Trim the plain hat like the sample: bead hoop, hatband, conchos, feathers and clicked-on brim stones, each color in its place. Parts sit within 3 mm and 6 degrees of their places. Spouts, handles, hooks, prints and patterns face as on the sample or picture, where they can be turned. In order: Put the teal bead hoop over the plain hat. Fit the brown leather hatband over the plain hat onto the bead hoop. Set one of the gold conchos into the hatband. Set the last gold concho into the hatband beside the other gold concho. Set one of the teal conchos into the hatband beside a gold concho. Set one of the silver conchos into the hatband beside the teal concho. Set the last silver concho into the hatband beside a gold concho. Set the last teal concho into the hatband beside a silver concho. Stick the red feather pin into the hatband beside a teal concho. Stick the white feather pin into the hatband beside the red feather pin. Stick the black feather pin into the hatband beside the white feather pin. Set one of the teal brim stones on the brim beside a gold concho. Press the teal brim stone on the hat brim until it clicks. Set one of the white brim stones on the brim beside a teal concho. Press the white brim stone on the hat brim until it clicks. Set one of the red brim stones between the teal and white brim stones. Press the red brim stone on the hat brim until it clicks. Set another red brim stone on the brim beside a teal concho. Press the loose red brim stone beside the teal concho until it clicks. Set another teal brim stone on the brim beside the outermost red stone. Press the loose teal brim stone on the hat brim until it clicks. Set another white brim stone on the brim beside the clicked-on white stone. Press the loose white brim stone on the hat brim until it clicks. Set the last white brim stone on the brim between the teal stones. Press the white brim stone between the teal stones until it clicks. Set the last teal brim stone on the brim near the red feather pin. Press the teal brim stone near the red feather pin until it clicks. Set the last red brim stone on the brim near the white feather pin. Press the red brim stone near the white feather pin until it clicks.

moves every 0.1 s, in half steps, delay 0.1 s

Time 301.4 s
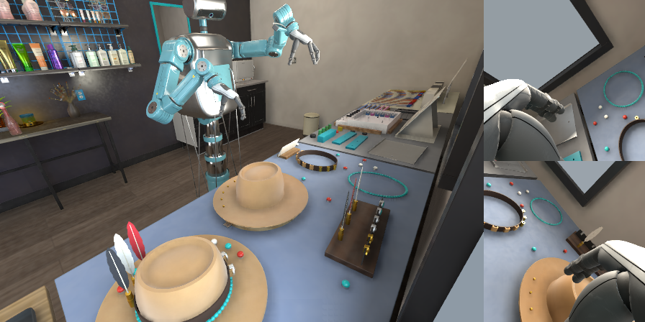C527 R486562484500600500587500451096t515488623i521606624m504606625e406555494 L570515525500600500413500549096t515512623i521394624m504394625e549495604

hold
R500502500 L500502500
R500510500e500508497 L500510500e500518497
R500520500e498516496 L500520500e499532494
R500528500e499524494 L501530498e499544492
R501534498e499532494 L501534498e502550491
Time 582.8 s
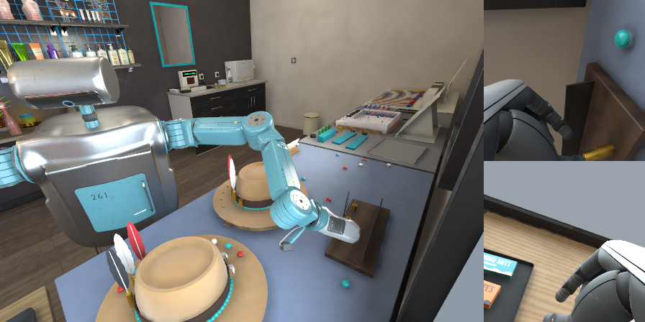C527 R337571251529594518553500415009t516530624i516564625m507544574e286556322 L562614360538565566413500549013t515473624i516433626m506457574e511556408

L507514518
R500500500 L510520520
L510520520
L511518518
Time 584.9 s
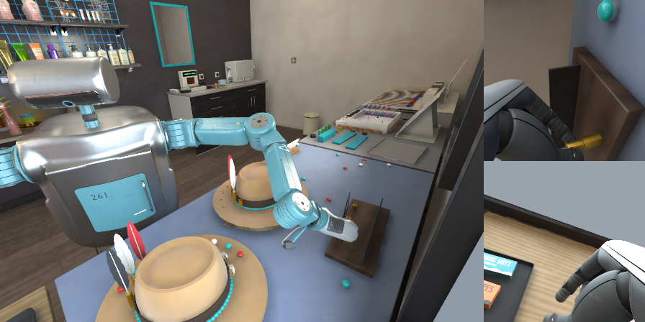C527 R337571251529594519553500415009t516530624i516564625m507544574e286556322 L565620366539564566413500550000t515465624i516444626m506457571e513558413

L500470500t501493498i501507498m500500497
L497466498500502500500m500500497
L478462489500506500500m500500497
L455460476500512500500m500499498
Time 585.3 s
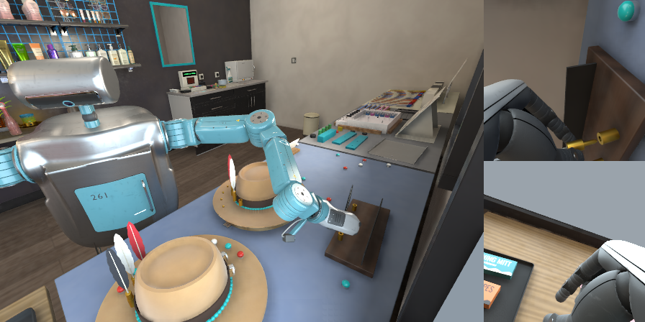C527 R337571251529594519553500415009t516530624i516564625m507544574e286556322 L565613366539564566414500551001t515466624i516444626m506456567e513556414

L429458458500520500500
L408458445502526501500
L396458441502528501500t501492498e488470476
L393458439500528500500t501491498i501509497m500500499
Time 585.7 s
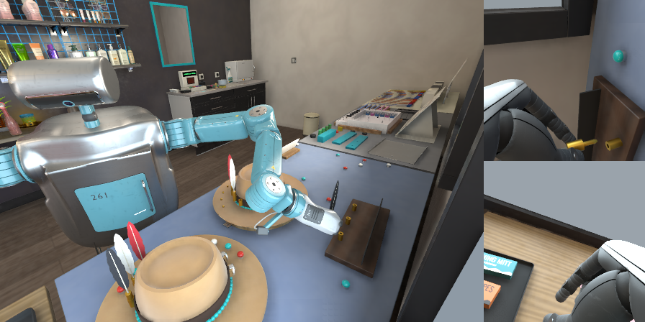C527 R337571251529594519553500415009t516530624i516564625m507544574e286556322 L549604356549564559423500564001t515466624i516444626m506455566e513552414

L393458439500528500500t502489497i502510496m500500498
L393458439500530500500t502488496i502511496
L393456439500530500500t502489497i502510497m500500498e474468455
R500500500 L395456440500528500500t501491497i501508497e469468451
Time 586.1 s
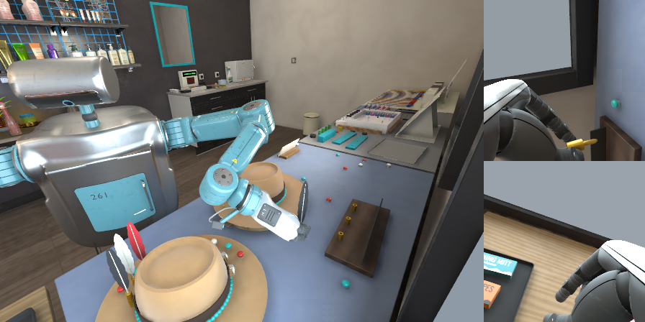C527 R337571251529594519553500415009t516530624i516564625m507544574e286556322 L526595343561564546439501580001t515465624i516444626m506455564e509546407

L395456440502528501500t501492498i501508498e465466451
L393456439502530501500t501493498i501507498m500500501
L395458440500530500500
L395458440500530500500m500500502
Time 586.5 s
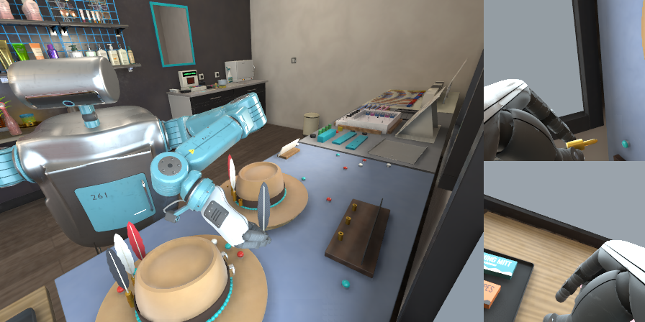C527 R337571251529594518553500415009t516530624i516564625m507544574e286556322 L503586329570564532458500591001t515465624i516444626m507455563e502539396

L395456440500530500500e450470454
L395454440500530500500e444468455
L395456440500530500500e441474455
L395456440499530502500e440480457
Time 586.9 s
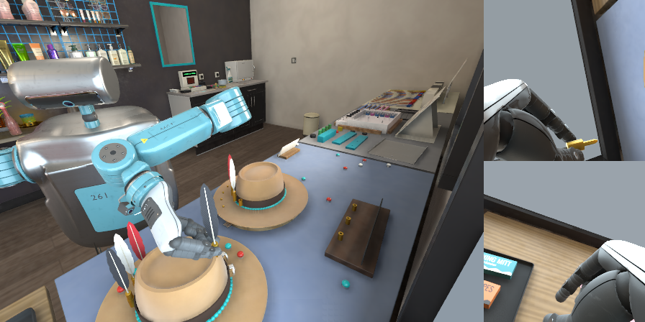C527 R337571251529594518553500415009t516530624i516564625m507544574e286556322 L481576316576563516479500598001t515465624i516444626m507455565e491534386

L396460441499530502500e439482461
L401460442500530500500i501508497
L415464450500526500500i501507497
L430468460499520502500
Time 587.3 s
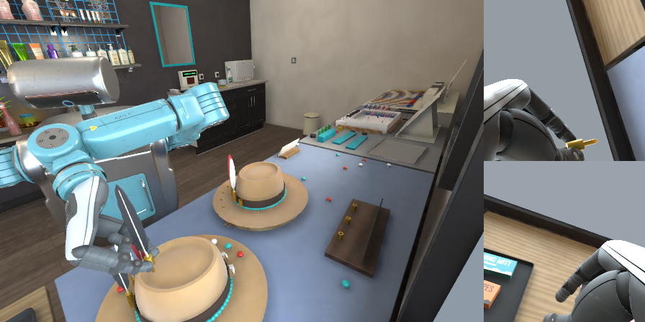C527 R337571251529594519553500415009t516530624i516564625m507544574e286556322 L459567303577564500501500600001t515466625i516444626m507455565e478530377

L449478471499516502500t502493498i501507498
L466486482500510500500
L484494491
L495498496498502499500t501493498
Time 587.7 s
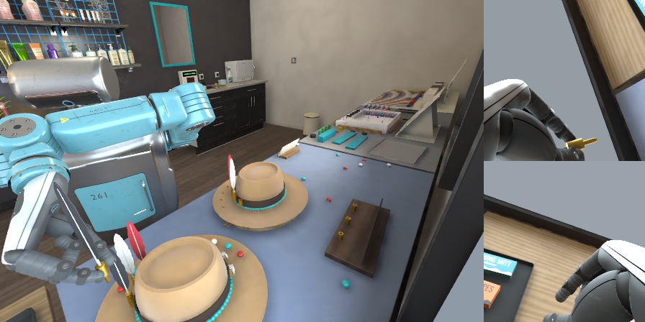C527 R337571251529594518553500415009t516530624i516564625m507544574e286556322 L449563297576564493510499600001t516466624i516444626m507455565e470529373

hold
hold
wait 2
B500500502
B499497508
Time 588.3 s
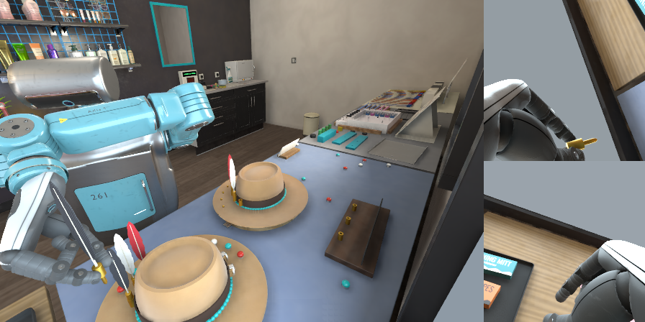C527 R337571251529594519553500415009t516530624i516564625m507544574e286556322 L449563297577564492511500599001t516466625i516444626m507455565e469529373

B498494518
B497490527
B497487535
B496484544
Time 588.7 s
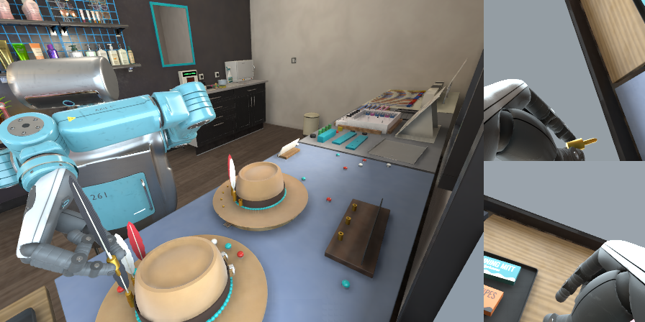C527 R344571249528594520557500418009t516530624i516564625m507544574e289556318 L453563301577564496506500600001t516466625i516444626m507455565e470529378

B495481551
B495479558
B495477564
B494475569
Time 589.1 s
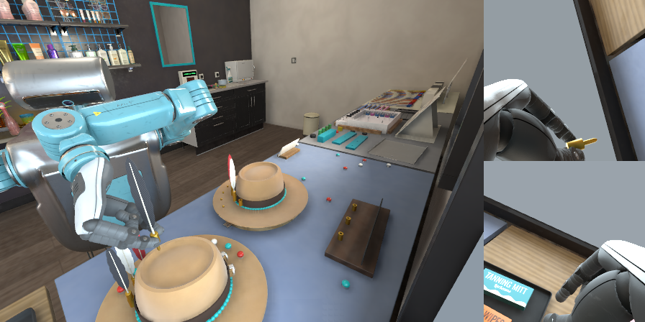C527 R365571245525594524569500428009t516530624i516564625m507544574e300556303 L465563312577564508490500599001t516466625i516444626m507455565e469529391

B494473572
B494472575
B494472578
B494472579
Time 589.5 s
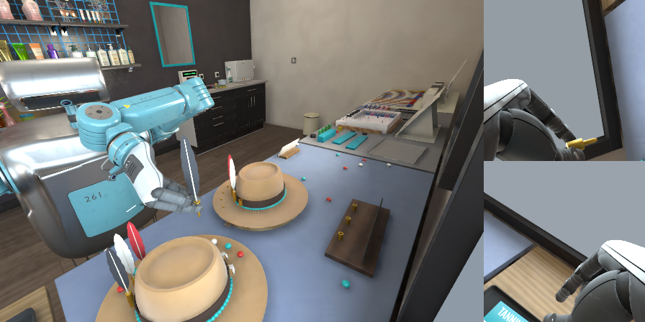C527 R395571243519594529584500445009t516530624i516564625m507544574e319556286 L477563332573564524468500595001t516466625i516444626m507455565e464529410

B494471579
B494471577
B494473575
B494474572
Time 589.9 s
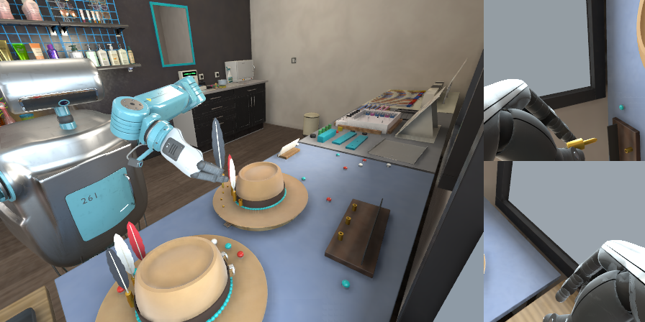C527 R428571250511594533595500467009t516530624i516564625m507544574e343556273 L486563356565564542446500584001t516466625i516444626m507455565e454529428

B494476567
B495477562
B495480556
B496482549
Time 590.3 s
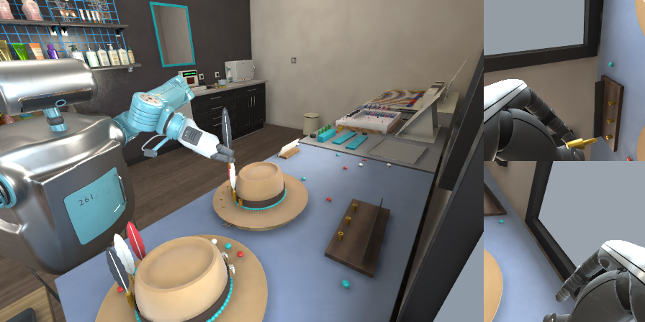C527 R454571263504594534599500488009t516530624i516564625m507544574e367556267 L489563378555564554429500571001t516466625i516444626m507455565e442529442

B496485541
B497488533
B498492524
B498495515
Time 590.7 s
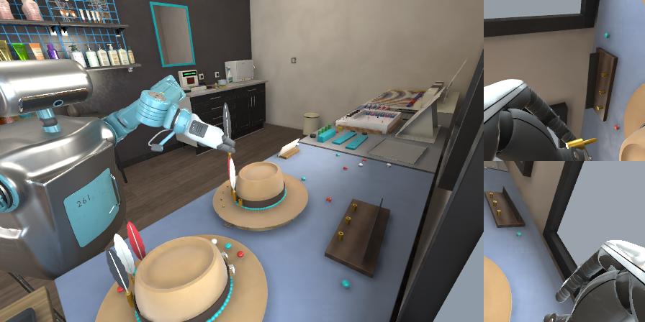C527 R469571273499594535600500502009t516530624i516564625m507544574e382556266 L488563392547564561420500561001t516466625i516444626m507455565e433529449

hold
hold
hold
hold
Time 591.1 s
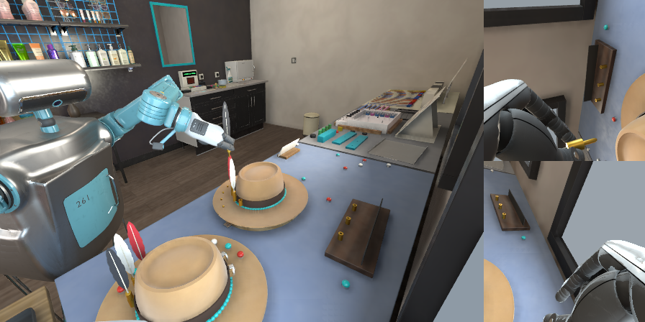C527 R472571275498594534600500504009t516530624i516564625m507544574e385556266 L487563395545564562419500558001t516466625i516444626m507455565e431529450

hold
hold
R505500514 L500514500
R509502532500500503500 L500530500
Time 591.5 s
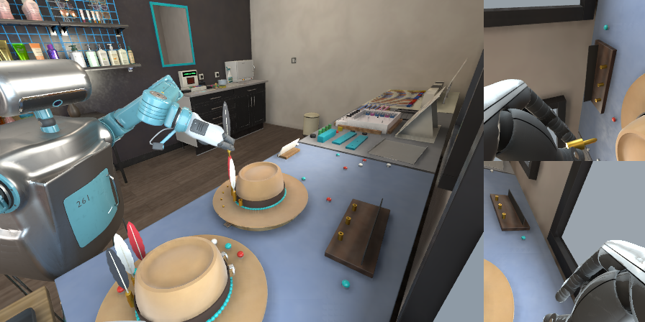C527 R472571276498594535600500504009t516530624i516564625m507544574e384556266 L487563395545564562419500558001t516466625i516444626m507455565e431529450

R514504554502498507500 L500548503
R520504573504498508500 L500566503
R526504595504498508500 L500586500
R529506607504498511500 L500598500e515542497
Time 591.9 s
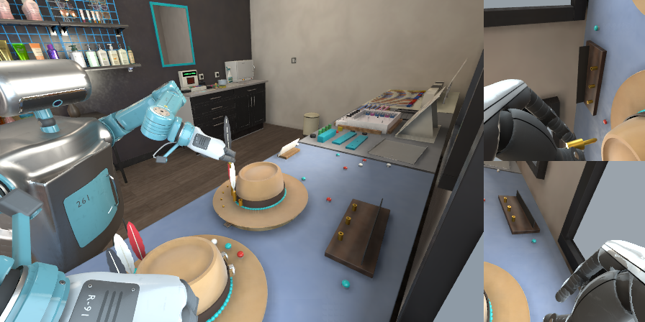C527 R475571288494593536600505505009t516530624i516564625m507544574e388556267 L487575395545564563419500558001t516466625i516444626m507455565e433534451

R531506614504498511500 L499604502e514544491
R530506616504496511500 L499602502t500492498i501508497
R530506616504496511500e557490541 L506586509t500493498
R531506614504498511500e558488546 L511562518i501507498
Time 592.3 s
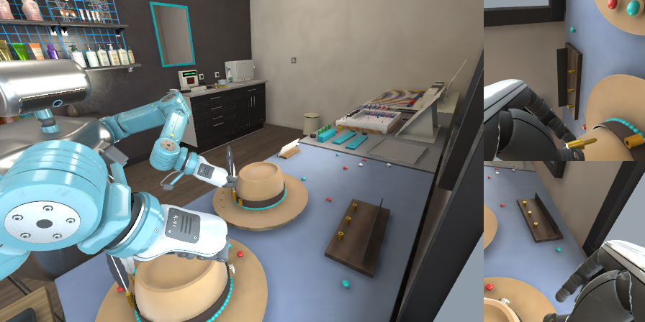C527 R482573313485591539599513508009t516530624i516564625m507544574e399555273 L487597396545564563419500558001t516466625i516444626m507455565e437544450

R530506616504498511500e556488552 L515536524
R530508616504498511500e560492560 L514518521
R530506616504498511500e555490567 L509506512
R531508614504500511500e554490574
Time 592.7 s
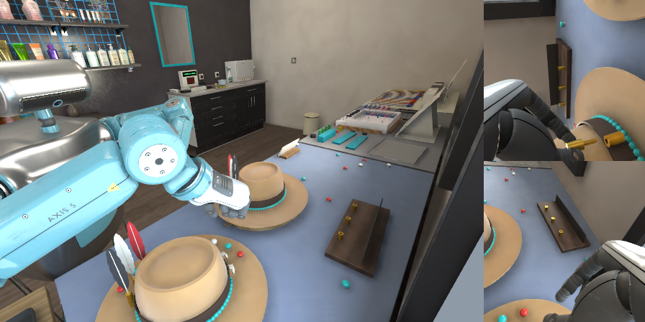C527 R488574338477588541597521510009t516530624i516564625m507544574e412552285 L490604400545564563419500558001t515466625i516444626m507455565e438548452

R531506614504500511500e553490583
R530506616504498511500e551494592
R531506614506498509500e546492598
R529506610506500509500
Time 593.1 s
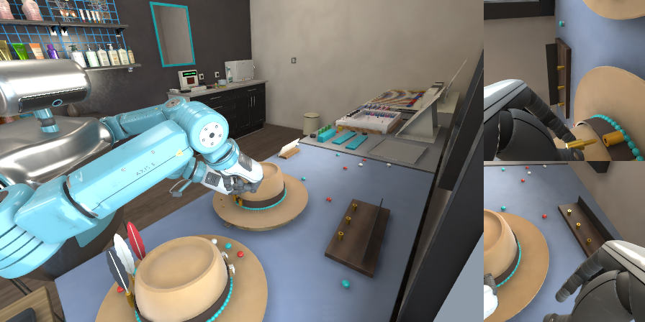C527 R494575362469585543595529512009t516530624i516564625m507544574e424550303 L490604400545564563419500558001t515466625i516444626m507455565e438548453

R525504597504500508500
R521506581502500507500
R516504558501500506500
R511502536
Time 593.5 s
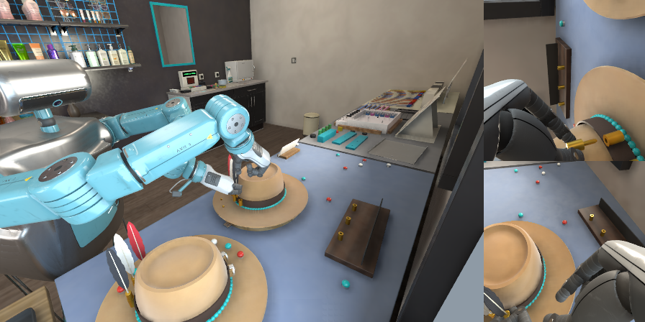C527 R499576382463581545593535513009t516530624i516564625m507544574e430549325 L490604400545564562419500558001t515466625i516444626m507455565e438548453

R505500516
L500500500
hold
hold
hold
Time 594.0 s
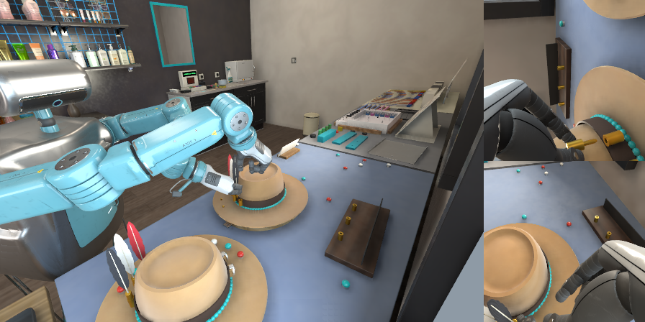C527 R500576385463581545593535513009t516530624i516564625m507544574e431548332 L490604400545564562419500558001t515466625i516444626m507455565e438548453

hold
R501500498
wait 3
L506506505498498499500
L512510511497496498500
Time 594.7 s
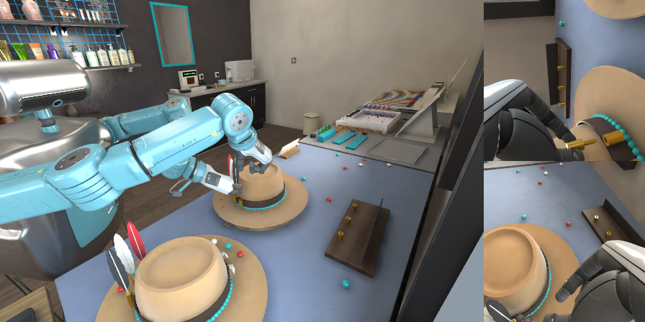C527 R500576385463581545593535513009t516530624i516564625m507544574e431548332 L490604400545564562419500558001t515466625i516444626m507455565e438548453

L513514512495496496500
L510516510
L505516504498500499500
L503512500
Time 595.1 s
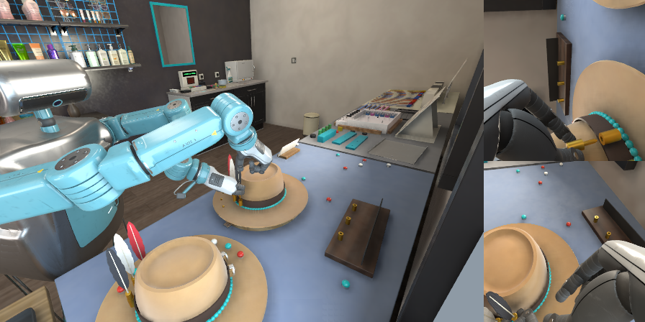C527 R500576385463581545593535513009t516530624i516564625m507544574e431548332 L493606402545564562418503556001t515466625i516444626m507455565e438551454

L500512500
L500512500
L500508500
hold
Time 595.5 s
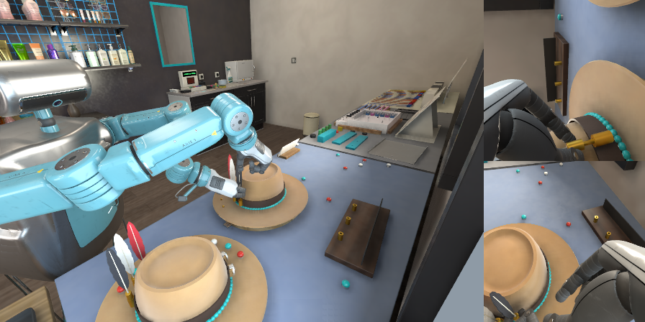C527 R500576385463581545593535513009t516530624i516564625m507544574e431548332 L493609403545565562418504557001t515466625i516444626m507455565e439552454

hold
L500508500
L497514500
L497516500
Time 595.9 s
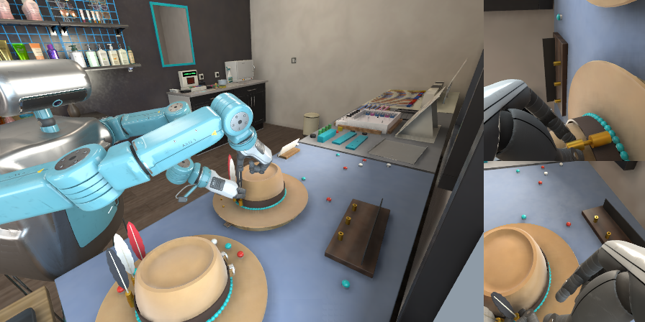C527 R500576385463581545593535513009t516530624i516564625m507544574e431548332 L493610402545565562418504557001t515466625i516444626m507455565e439553454

L500512500
L500508500
hold
Lt502492498i501508497
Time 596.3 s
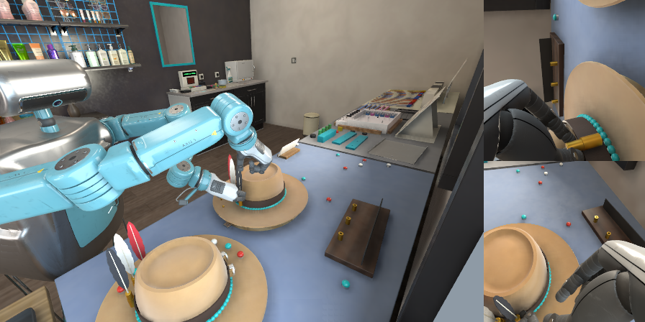C527 R500576385463581545593535513009t516530624i516564625m507544574e431548332 L493612403545564562418504557001t515466624i516444626m507455565e439554454

L500502500t503491498i502510497m500500499
Lt502493498i501508497
Lt500498499i500502499
Lt500501500i500499500m500500501
Lt500501500i500498500
Lt500502500i500498500
Lt500503500i499498500
Lt500505500i499493500m500500501
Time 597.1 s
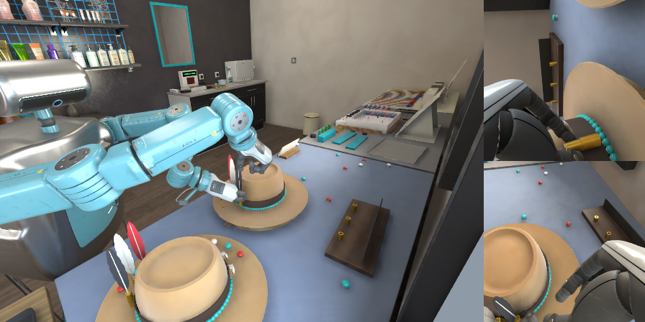C527 R500576385463581545593535513009t516530624i516564625m507544574e431548332 L493613403545565562418503557004t514467625i516442626m507455565e439555454

Lt500503500i499494500m500500502
Lt501501500i500496500m500501506
Lt501499500i500499500
L498498499m500501505
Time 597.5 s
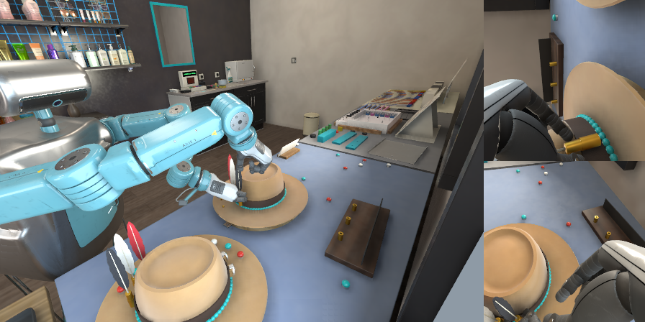C527 R500576385463581545593535513009t516530624i516564625m507544574e431548332 L493613403545565562418503557011t514471625i515436626m507456568e439555454

L495492494
L491484486i500501500m500500502
L483474477
L479470471e495476476
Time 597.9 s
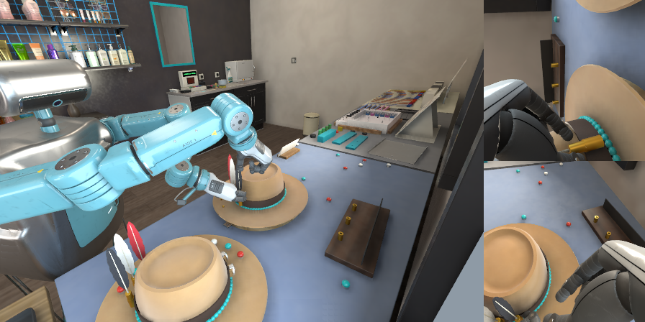C527 R500576385463581545593535513009t516530624i516564625m507544574e431548332 L492611401545565561418504557009t515470625i515436626m507457573e439554453

L482472474e497482475
L486480482e498490483
hold
L497498498
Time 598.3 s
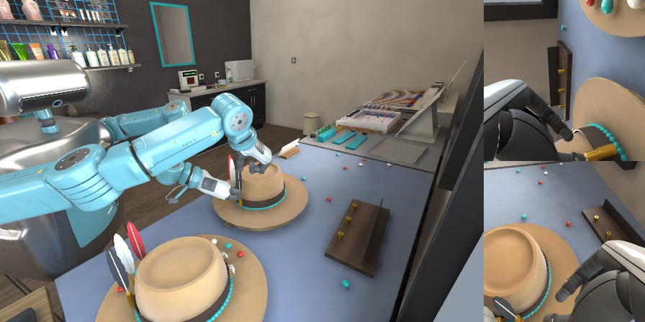C527 R500576385463581545593535513009t516530624i516564625m507544574e431548332 L488605396545565562418504557009t515470625i515436626m507456574e438550449

hold
L500500500
L502502501
L508510509
L515520519
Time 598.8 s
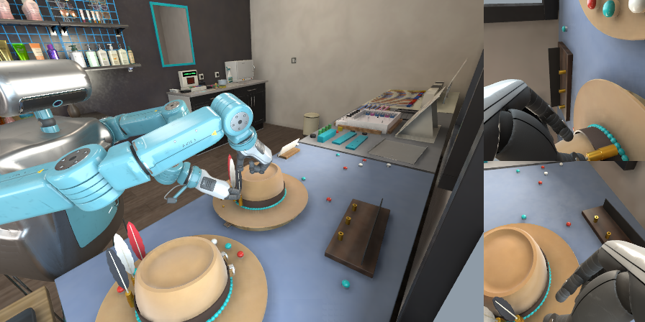C527 R500576385463581545593535513009t516530624i516564625m507544574e431548332 L487605396545565562418504557009t515470625i515436626m507456574e438550449

L518526526
L518526526498498499500
L516524522
L513518515
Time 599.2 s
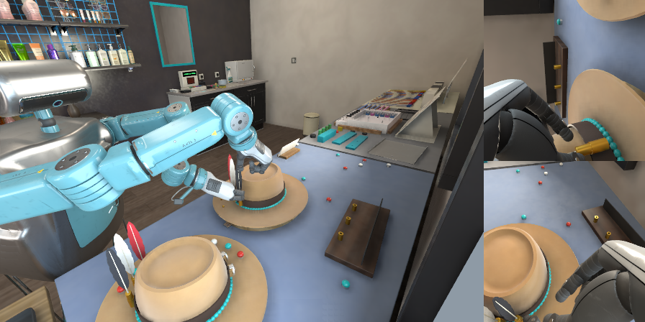C527 R500576385463581545593535513009t516530624i516564625m507544574e431548332 L491610400545565562417504556009t515470625i515436626m507456574e439553452

L507508510
L502502504
hold
hold
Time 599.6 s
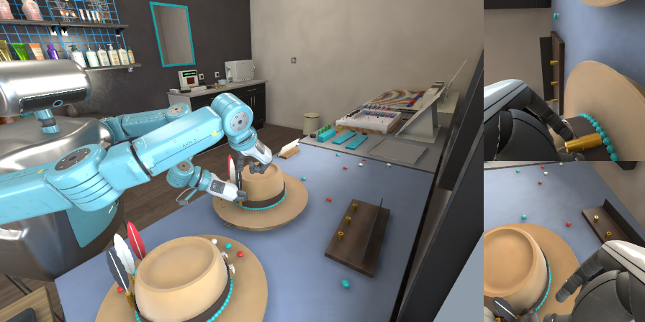C527 R500576385463581545593535513009t516530624i516564625m507544574e431548332 L493612403545565562417504556009t515470625i515436626m507456574e439555454

hold
Lt500497500i500505500
Lt500495500i501507500
Lt500495500i501507500
Lt500495500i501507500
Lt500499499i500504499
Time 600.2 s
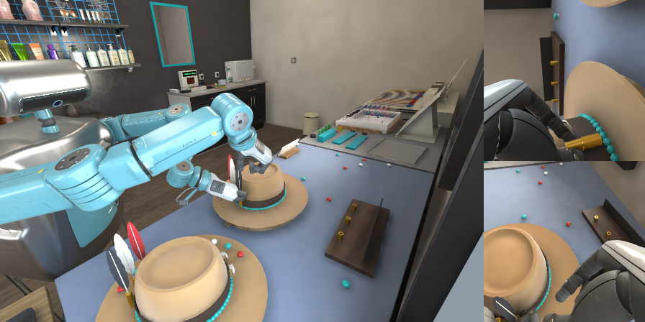C527 R500576385463581545593535513009t516530624i516564625m507544574e431548332 L493612403545565562417504556002t515466625i516442626m507456574e439555454

Lt501494498i501508497
Lt501489496i502512495m500500497
Lt501484495i502511495
Lm500500497
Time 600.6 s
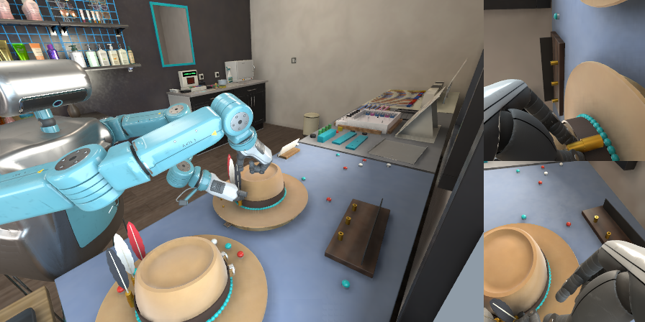C527 R500576385463581545593535513009t516530624i516564625m507544574e431548332 L493612403545565562417504556001t515468625i516447626m507456572e439554454

Lt502484495m500500497
Lt502488497i502509496m500500497
Lt502493498i501506497m500500497
Lt502495499i501505498m500500497
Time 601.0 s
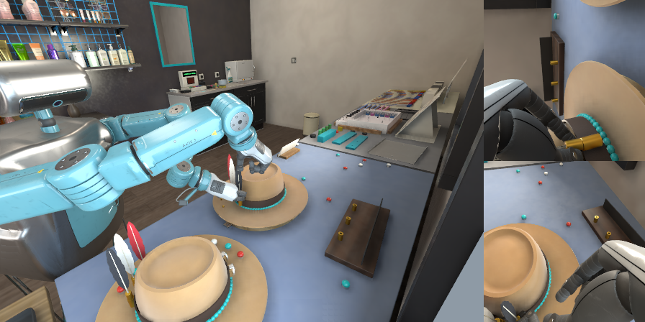C527 R500576385463581545593535513009t516530624i516564625m507544574e431548332 L493612403545565562417504556000t514464624i516444626m507456568e439555454

L501500498500496500500m500500497
L501502498500492500500m500499498
L500502497500490500500
L500502500500490500500
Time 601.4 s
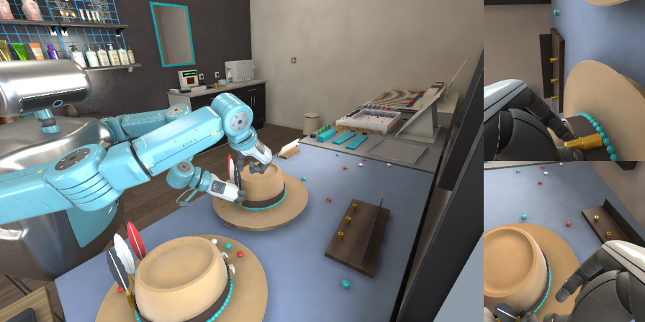C527 R500576385463581545593535513009t516530624i516564625m507544574e431548332 L493613403543565563415504553000t515465624i516444625m507456565e439555453

L500502500500492500500
Lt502494498i501507498
Lt502492498i501508498
L498500499t502491497i501509497m500500499
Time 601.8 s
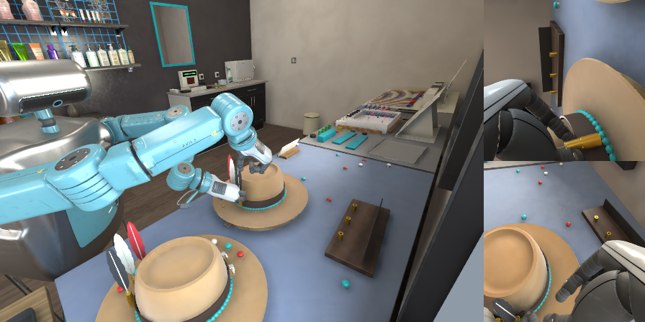C527 R500576385463581545593535513009t516530624i516564625m507544574e431548332 L493613403540565565413504549000t515465624i516444626m507455565e439556451

Lt503489497i502511496m500500498
L501500498500494500500t503488496i502512495
L501500498500488500500i502513495
L501500498500484500500e498500473
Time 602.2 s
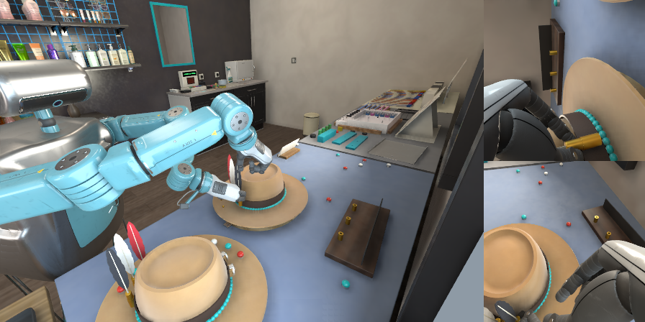C527 R500576385463581545593535513009t516530624i516564625m507544574e431548332 L493613403538565566411504546000t515465624i516445625m507455563e439556450

L502500497500484500500t503488496
L501500498500484500500
L501500498500486500500
L501500498500492500500
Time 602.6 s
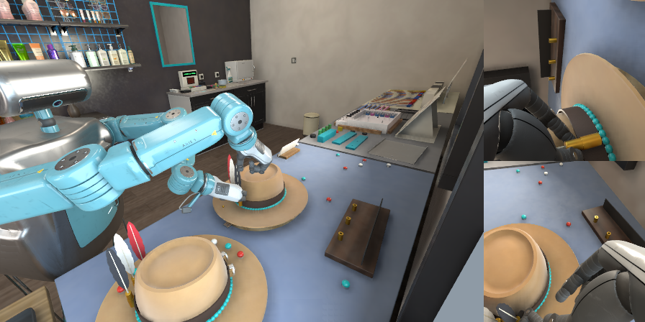C527 R500576385463581545593535513009t516530624i516564625m507544574e431548332 L493613403530565570407504535000t515465624i516445625m507455563e438557445

hold
Lt503489497i502510497
Lt502493498i501506498
Lt502496499i501504499
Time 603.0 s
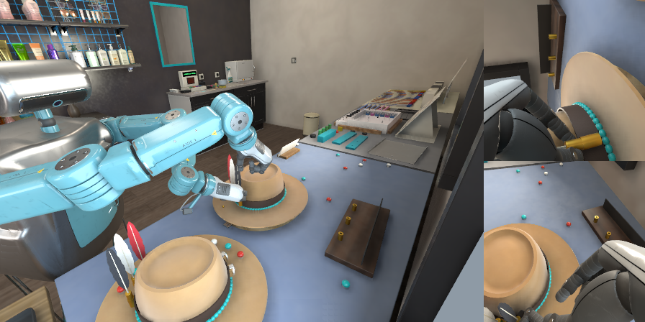C527 R500576385463581545593535513009t516530624i516564625m507544574e431548332 L493613403528565571406504533000t515465624i516444626m507455563e438557443

Lt501499499i500502499
Lt500501500i500500499
Li500499500
Lt500501500i499498500
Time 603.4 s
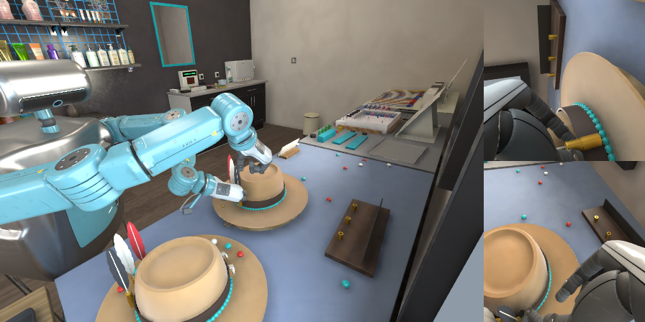C527 R500576385463581545593535513009t516530624i516564625m507544574e431548332 L493613402528565571406504533002t515467624i516443625m507455563e438557443

Lt500502500i499498500
Lt500505500i499494500m500500502
Lm500501505
Lt501501500m500501504
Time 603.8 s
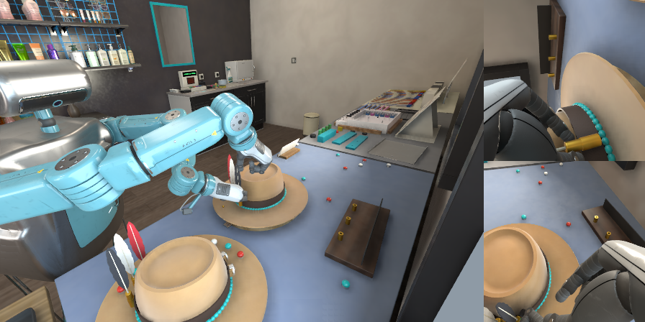C527 R500576385463581545593535513009t516530624i516564625m507544574e431548332 L493613402528565571406504534007t514470624i516440625m507455564e438557443

Li500496500m499501507
hold
Li499496500m500500505
L500500500
